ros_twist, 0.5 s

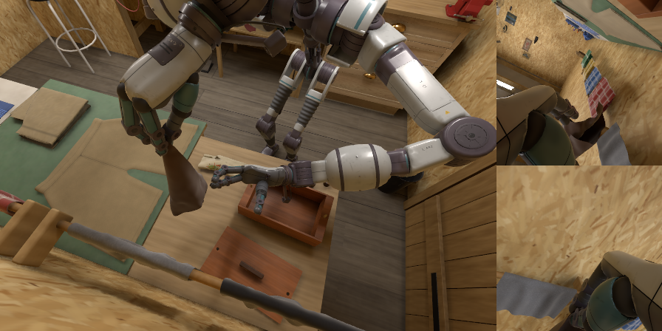R 876 115 1368, 33 -6 -94, 93 -17 34, 0, tips 22 50 153, 31 64 155, 5 58 153. L 791 199 1082, 89 5 46, -5 100 0, 119, tips 21 13 152, 30 -130 154, 5 -130 155. Camera 974 356 1690, -40 -27 -88, -59 81 2

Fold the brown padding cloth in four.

right_twist: {linear: {x: -0.001, y: 0.001, z: 0.029}, angular: {x: 0.00, y: 0.00, z: 0.00}}
right_gripper: {position: 0.001}
right_thumb: {thumb_x: 0.000, thumb_y: 0.000, thumb_z: 0.000}
right_index: {index_x: 0.000, index_y: 0.000, index_z: 0.000}
right_middle: {middle_x: 0.000, middle_y: 0.000, middle_z: 0.000}
left_twist: {linear: {x: 0.041, y: 0.011, z: 0.020}, angular: {x: 0.02, y: -0.21, z: 0.00}}
left_gripper: {position: 0.119}
left_thumb: {thumb_x: 0.000, thumb_y: 0.000, thumb_z: 0.000}
left_index: {index_x: 0.000, index_y: 0.000, index_z: 0.000}
left_middle: {middle_x: 0.000, middle_y: 0.000, middle_z: 0.000}
